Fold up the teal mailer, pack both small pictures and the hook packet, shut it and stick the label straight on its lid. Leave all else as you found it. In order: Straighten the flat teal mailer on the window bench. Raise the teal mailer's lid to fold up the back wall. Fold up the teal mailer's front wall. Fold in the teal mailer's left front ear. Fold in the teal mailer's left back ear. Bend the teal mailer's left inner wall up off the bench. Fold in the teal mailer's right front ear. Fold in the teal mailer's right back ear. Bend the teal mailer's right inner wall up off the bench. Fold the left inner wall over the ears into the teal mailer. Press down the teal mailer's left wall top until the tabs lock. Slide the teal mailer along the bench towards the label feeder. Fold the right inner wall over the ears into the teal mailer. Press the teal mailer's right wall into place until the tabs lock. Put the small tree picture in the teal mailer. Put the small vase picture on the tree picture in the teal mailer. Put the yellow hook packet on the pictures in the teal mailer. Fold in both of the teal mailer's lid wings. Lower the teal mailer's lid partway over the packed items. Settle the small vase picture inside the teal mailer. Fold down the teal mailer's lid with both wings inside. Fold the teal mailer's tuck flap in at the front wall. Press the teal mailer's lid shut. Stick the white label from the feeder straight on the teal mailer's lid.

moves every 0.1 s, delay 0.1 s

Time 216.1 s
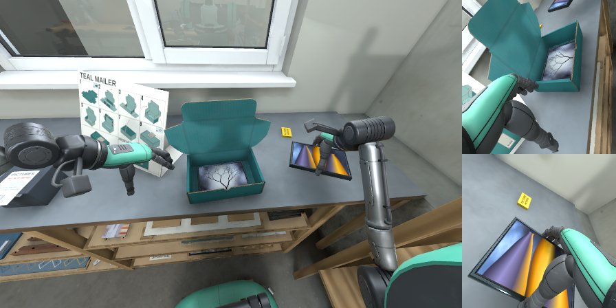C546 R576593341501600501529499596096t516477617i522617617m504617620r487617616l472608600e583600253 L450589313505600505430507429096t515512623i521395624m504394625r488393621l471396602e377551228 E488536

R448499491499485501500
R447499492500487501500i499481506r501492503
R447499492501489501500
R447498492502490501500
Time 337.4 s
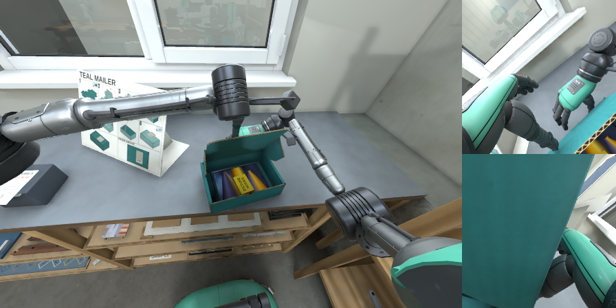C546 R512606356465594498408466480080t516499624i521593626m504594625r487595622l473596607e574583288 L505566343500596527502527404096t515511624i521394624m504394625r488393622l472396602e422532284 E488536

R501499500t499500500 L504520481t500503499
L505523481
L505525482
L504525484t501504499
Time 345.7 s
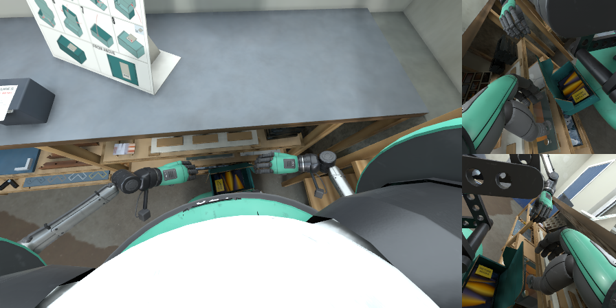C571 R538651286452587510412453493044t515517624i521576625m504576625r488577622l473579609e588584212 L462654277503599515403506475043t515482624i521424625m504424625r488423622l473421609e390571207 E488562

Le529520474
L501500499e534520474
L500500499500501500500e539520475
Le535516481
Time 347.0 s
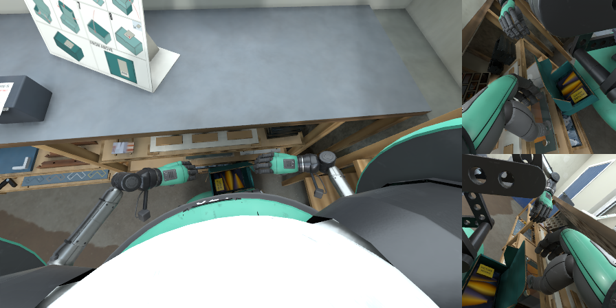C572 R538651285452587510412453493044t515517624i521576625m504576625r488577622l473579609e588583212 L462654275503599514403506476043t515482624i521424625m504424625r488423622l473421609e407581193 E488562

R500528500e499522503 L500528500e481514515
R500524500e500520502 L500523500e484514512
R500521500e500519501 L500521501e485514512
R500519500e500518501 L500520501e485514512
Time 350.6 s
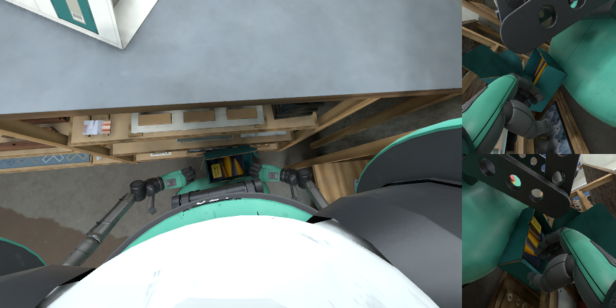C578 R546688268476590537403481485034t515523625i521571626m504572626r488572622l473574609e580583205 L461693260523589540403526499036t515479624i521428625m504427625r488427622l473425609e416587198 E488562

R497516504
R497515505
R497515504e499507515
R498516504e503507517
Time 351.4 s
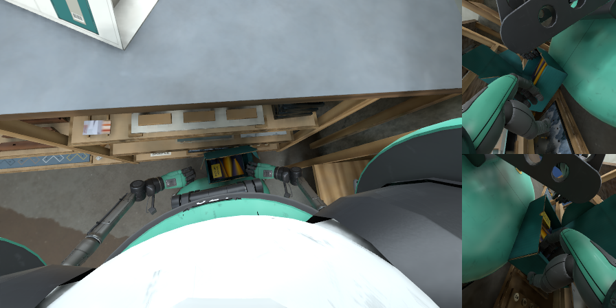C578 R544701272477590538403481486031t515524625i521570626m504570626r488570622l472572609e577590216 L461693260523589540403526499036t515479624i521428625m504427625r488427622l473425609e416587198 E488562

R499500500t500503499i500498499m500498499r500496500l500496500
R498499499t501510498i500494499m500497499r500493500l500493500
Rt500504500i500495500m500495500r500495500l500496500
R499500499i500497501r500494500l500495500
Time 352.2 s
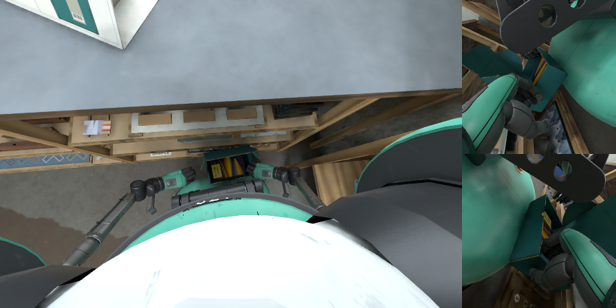C578 R543701272477590538403481485014t515530624i521558626m504558625r487558623l472559609e576590217 L461693260523589540403526499036t515479624i521428625m504427625r488427622l473425609e417587198 E488562

Ri500494500m500495500l500498500
Ri500495500m500494500l501500500
Rt501509498i500496498m500498498r500499500l501498499
Rt502520494i499492495m500496496r500498499
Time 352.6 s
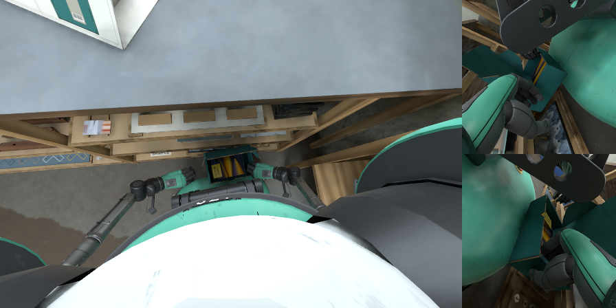C578 R543701272477590538403481485010t515529624i521552626m504554626r487558621l472558610e576590217 L461693260523589540403526499036t515479624i521428625m504427625r488427622l473425609e417587198 E488562

Rt503528489i499488493m500494495r500497499
R498500500500501500500i499487494
R495499500500502500500t502524491i498485494m501491497r501497499
R492499499500503501500
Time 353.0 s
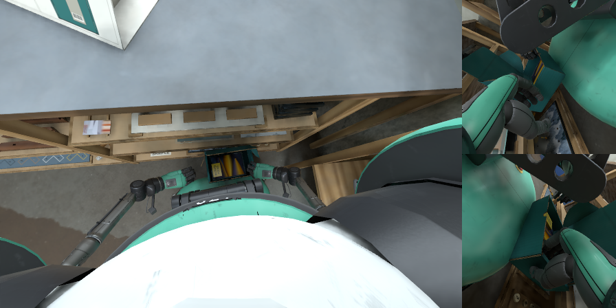C578 R543701272478590538403482486005t516534623i522552625m503555625r487557621l472557609e576590217 L461693260523589540403526499036t515479624i521428625m504427625r488427622l473425609e416587198 E488562

R491500499500503501500l501498500
R491500499500503500500
R492500499500503500500
R491500499500503500500
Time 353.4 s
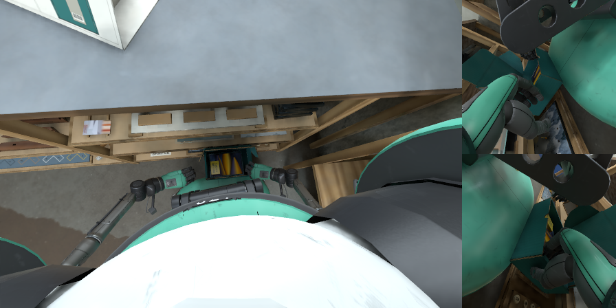C578 R540701271479590538402482490004t514533623i517552625m504553625r488556621l472555609e574590215 L461693260523589540403526499036t515479624i521428625m504427625r488427622l473425609e416587198 E488562

R492500500500504500500
hold
R497500499500501501500
hold
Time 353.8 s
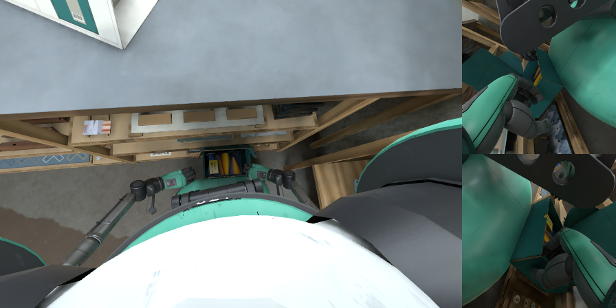C578 R538701271481590539402482494005t514533624i517551625m504553625r488556621l472556609e573590214 L461693260523589540403526499036t515479624i521428625m504427625r488427622l473425609e417587198 E488562

hold
R498499500t504526489i502486493m500494496l500498499 L506499503499501500500t500498500r500501500l500501500e497500505
L513498507t500493499i500502500m500501500
L516497509498501500500t500499500i500501500
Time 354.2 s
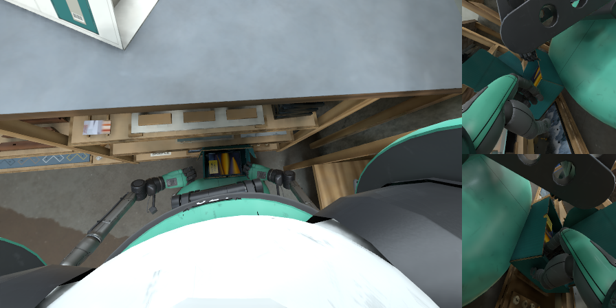C578 R538701271481590539402482494005t514533624i517551625m504553625r488556621l472555609e572590214 L463693261524589539403526499035t515478624i521428625m504427625r488428622l473425609e416587199 E488562

L517498508498502500500
L517498508m500501500
R500500500 L517498507499501500500
L518499505499501500500
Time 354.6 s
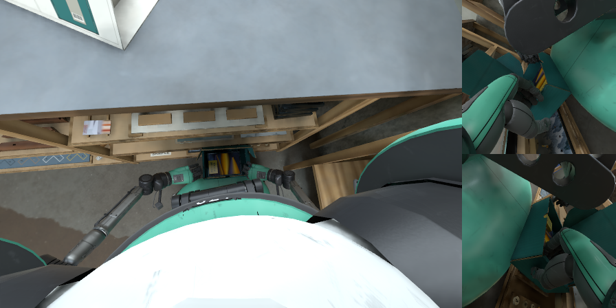C578 R537701271481590539402482493005t514533623i517552624m504554625r488556621l471555609e572590213 L469692264524590536403526501033t515477624i521429625m504428625r488428622l473426609e417588202 E488562

Rt505525490i503484493r499499500 L518500503
L518502501
L518502502t500498500i500499501m500502500r499503500l500502500
L515506502t500496499i500495502m500501500l500503500
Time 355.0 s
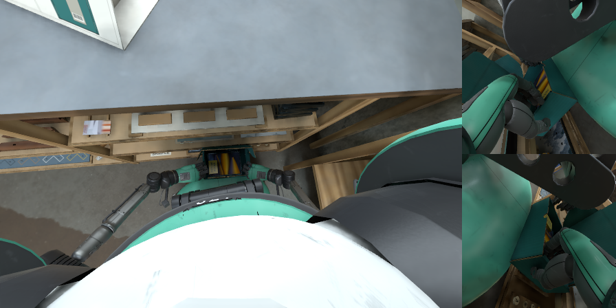C578 R538701271481590539402482493005t514533623i517552625m504554625r487557621l471555609e572590214 L476692265524590535403525501028t515477624i521439623m504429625r488428622l473426609e419590203 E488562

L510510502t500489498i500494503m500503500l500503500
L506513502t501483496i500494503m500504499r500501500
L504516503t500502500i501483506m500501500
Rm501495498r501498499l500498500 L502519503t500508502i501476509
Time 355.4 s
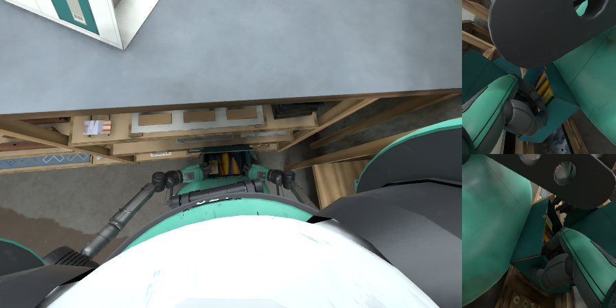C578 R538702271481590540402482493005t514533623i517551625m504554625r487556621l472556609e572590214 L480694266525590535404527502007t516464622i520452617m504433625r487431622l473429609e422591205 E488562

L500521502i501470511
L499521501i502465513
R500500500500500500500 L500500500500500500500i502460513
Li502455514
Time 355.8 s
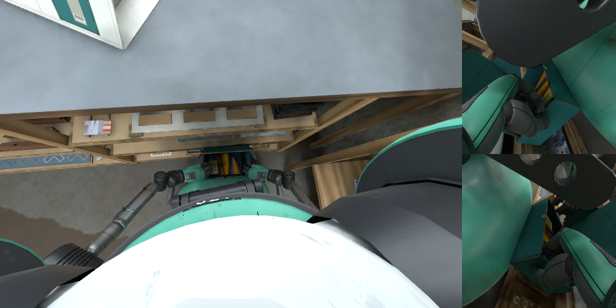C578 R537702271481590540402482493005t514533623i517551625m504554625r488556621l471556609e572590215 L481695267526590535404527501016t515474625i520454613m504432625r487431622l473429609e424592206 E488562

L503502502i502456510
Li502458507
R498499500 Li502457506
L507504501502500500500t500501500i502455504m500499500r500499500l500499500
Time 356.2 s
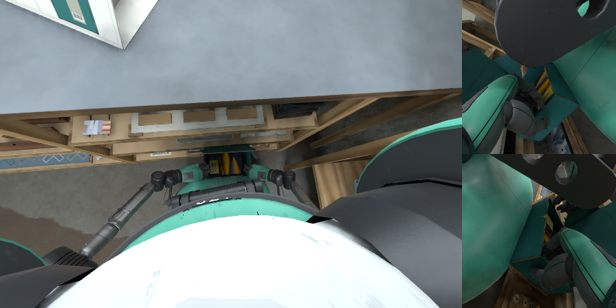C578 R538702271481590540402483493005t514532624i517551624m504553625r488556621l471555609e572590214 L479693266526590534404527502021t515475625i521445621m504432625r487431622l473429609e421591204 E488562

L508500498505500500500i502454503
Rt505528489i502487494r499500500l500497499 L511498498507499500500i502455503
Rm500497498r500499500 L515500498
L507501501502499501500i499516501
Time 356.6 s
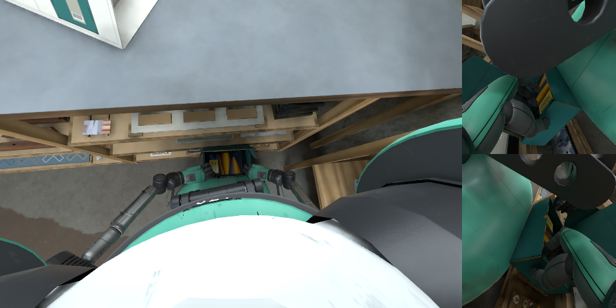C578 R538701271481590540402482493005t514532624i517551624m504553625r487556621l471554609e572590213 L482692265525588540404526503044t515475625i523402625m504431625r487430622l473428609e423591202 E488562

Li498528501
Rt504526489i503485493r500497499 Li499526500
Li500513499
hold
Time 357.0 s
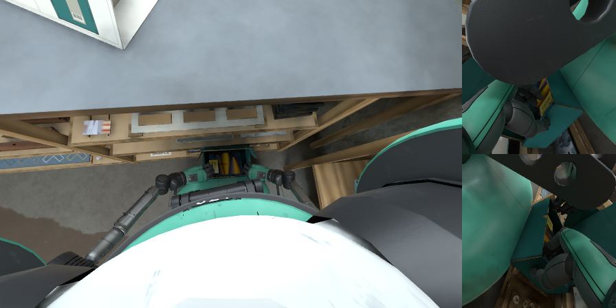C578 R538701271481590540402482493005t514533623i517551624m504553625r487555621l470554609e572590213 L483692266525588541403526503032t515476625i521428626m504431625r487430622l473428609e424591201 E488562

L500502500
L500506500
L500510501
L500512501
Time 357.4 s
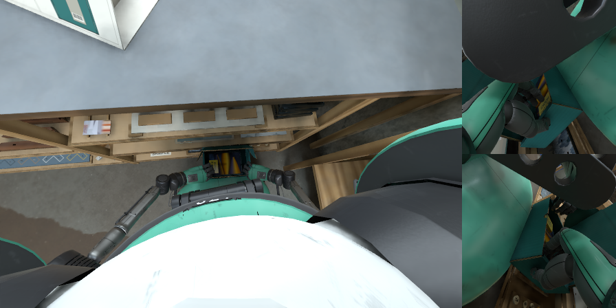C578 R538701271481590540402482493005t514533623i517551624m504553625r487555621l470554609e572590214 L483694266525588541403526503030t515476625i521431626m504431625r487430622l473428609e425592202 E488562

Rm500496499r501497499l502497499 L500511500
L500509499
L500509500
L500509501
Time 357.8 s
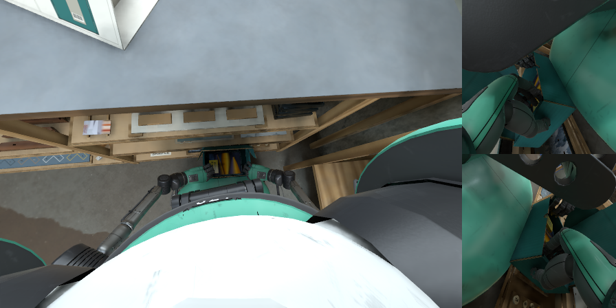C578 R538701271481590540402482493005t514533623i517551624m504553625r488555621l471554609e572590214 L483698266525588541403526503030t515476625i521431626m504431625r487430622l473428609e429594205 E488562

L500507500
hold
Li500501500
Lt499499500
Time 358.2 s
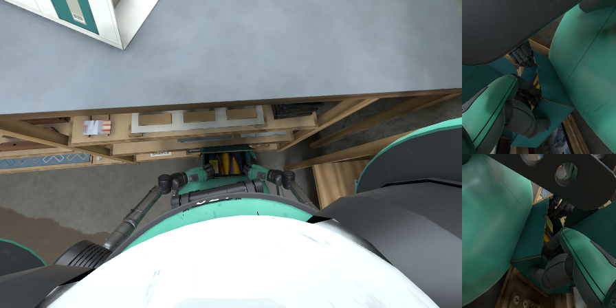C578 R538702271481590540402482493005t514533623i517551624m504553625r488555621l471554609e572590214 L483700266526587541404527503031t515476625i520430625m504431625r487430622l473428609e431594206 E488562

L500504500
Lt500499500i501505500m500504500r500505500l500505500
L501504500
Lm500504500
Ri503486493m500497498r500496498l502497499 Lt500495499i500502500m500499500r500503500l500503500
Lt501488498i500505499m500500499
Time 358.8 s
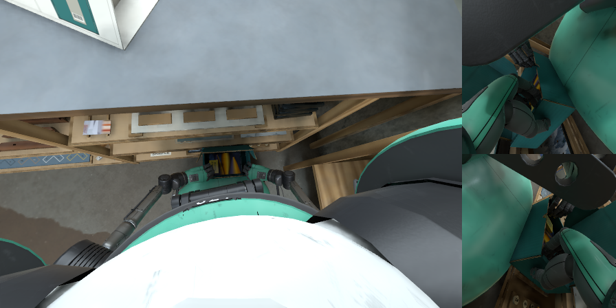C578 R538702271481590540402482493005t514533623i517551624m504553625r488555621l471554609e572590214 L483700266526587541404527503029t515477625i521431626m504434625r487435622l473433609e431594207 E488562

Rt504526490i501489495 Lt502479494i500510497m500503498
Ri496497499m500498499l501498500 Lt503471490i500515496m500506498
Lt503471490
Ri497493497 Li501516496m500504499r500501500l500501500
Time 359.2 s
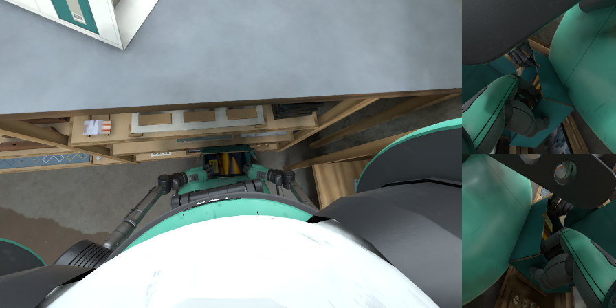C578 R538701271481590540402482493005t516533624i523551625m504554625r487555621l473554609e572590214 L483700266526588541404527503023t516473624i520431625m504437623r487437622l473435609e431594207 E488562

Ri498490496 Lt502473490i501515496r500502500l500502500
Ri499489495m500496498l501496499 Lt502473490i501515496m500502500l500502500
hold
Ri499490496
Ri498492497m500497499
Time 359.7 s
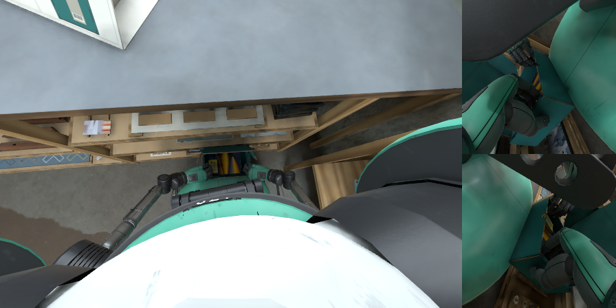C578 R538701271481590540402482493005t515533624i521552625m503554626r487556621l472555610e572590214 L482700266526587541404527503018t516471624i520433625m504442623r487439622l473437609e431594207 E488562

hold
Ri498491496
Rr501495498
Rm501498499
Rt503526490
Rl501496498
Rm500497499
hold
Rr501495497l501497499
hold
hold
Rr500496498l502497499
hold
hold
Rl501497499
hold
hold
hold
hold
Rl502497499
Rr501495498
hold
Rt502526489
Rl501497499
hold
hold
Rr501495497
hold
hold
Rr500496498
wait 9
Ri499492497
hold
hold
Ri500491496
hold
hold
Ri498493497
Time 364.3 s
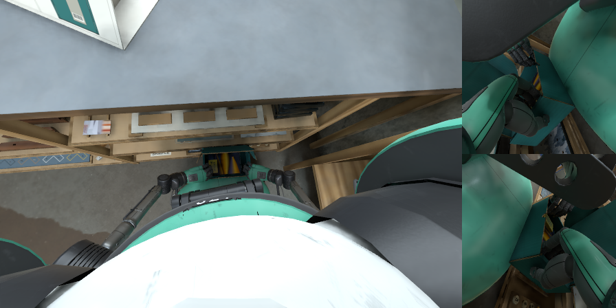C578 R538701271481590540402482493005t515533624i521552625m503554626r487556620l472555609e572590214 L482700266526587541404527503018t516471624i520433625m504442623r487439622l473437609e431594207 E488562

Ri498493497
Rl502497499
Rt503525490i499491497r501495497
Ri499491496
hold
Rr501496498l501497499
hold
hold
hold
hold
hold
hold
Ri500492497
hold
hold
hold
Rm501497498
hold
Rl502497499
hold
hold
hold
hold
hold
hold
hold
hold
hold
hold
hold
hold
hold
hold
Rt503526490
hold
Rt504526489
hold
Rr500496498
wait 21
Rm500497499
hold
hold
hold
hold
hold
hold
hold
Rt503526489
hold
hold
hold
Lt501475491i500514497
Lt500485495i501508498m500496501r500497500l499497500
Lt499498499i501501500m500492502r500494500l499494500
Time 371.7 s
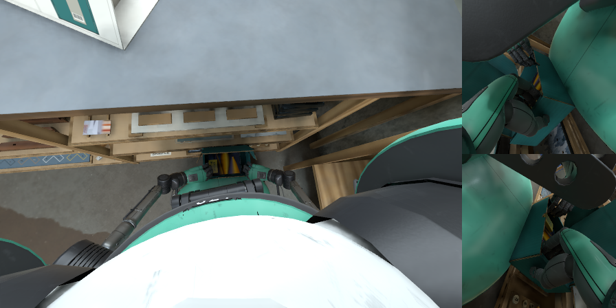C578 R538701271481590540402482493005t515533624i522552625m504554626r488556620l473555609e572590214 L482700266526587541404527503018t516471624i520434625m504442623r487439622l473437609e431594207 E488562

Lt499504500i501498500m500491502r500493500l500493500
Li501498501
Lt499502501i502497502
L501503499i502496502
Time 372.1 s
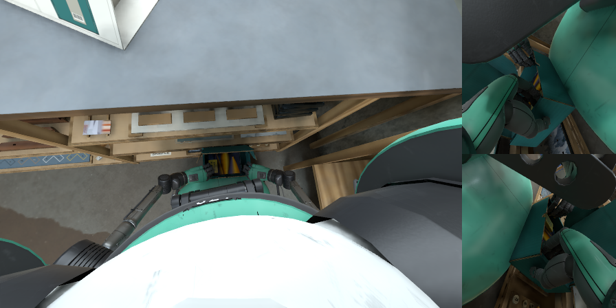C578 R538701271481590540402482493005t515533624i522552625m504554626r488556620l473555609e572590214 L483700266526587541404527503026t516475624i520434624m504433625r487432622l473430609e431594207 E488562

L499502498t499499500i502495502
L498501498i502494501
L497500498i502495501
L497499498
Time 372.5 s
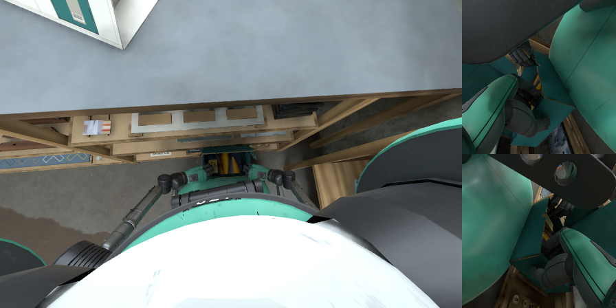C578 R538701271481590540402482493005t515533624i522552625m504554626r488556620l473555609e572590214 L483699266525588541404527503028t515475625i521432626m504432625r487431622l473429609e430594206 E488562

hold
L499500499
Li500501500
Li499502500
hold
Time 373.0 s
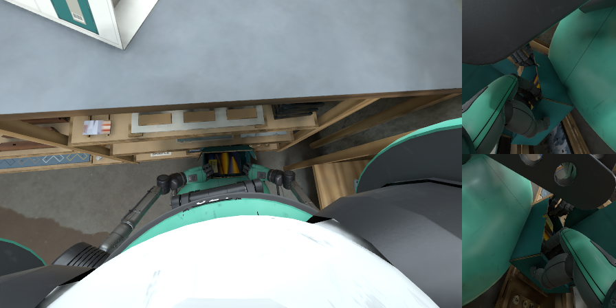C578 R538701271481590540402482493005t515534624i522552625m504554626r488556620l472555609e572590213 L482699266525588541403526503029t515475624i522429626m504432625r487431622l473429609e430594205 E488562

Li499503499
Rm500496498 Lt500496500i499506499m500504500r500504500l500504500
L499500500t501493499i499506499m500501500
Lt501484496i500510498m500503499
Lt502476492i500514496m500506498
Lt502480493r500504500l500504500
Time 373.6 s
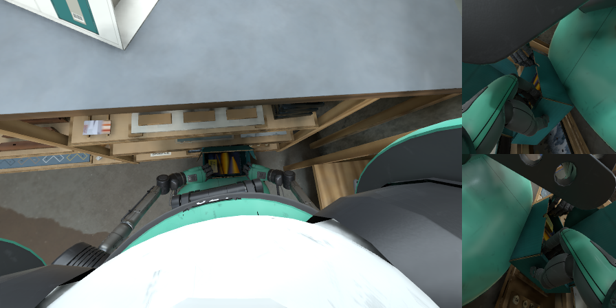C578 R538701271481590540402482493005t515534624i522552625m503554626r488556620l472555609e572590213 L481699266525588541403526503019t515469624i521435625m504434625r487435622l473433609e429594205 E488562

L502500500t501485495i500506498m500504499r500505500l500505500
Lt500509503i500493503m500497502r500499500l500499500
Lt500508502i500493502m500501502r500504500l500504500
Lr500505500l500505500
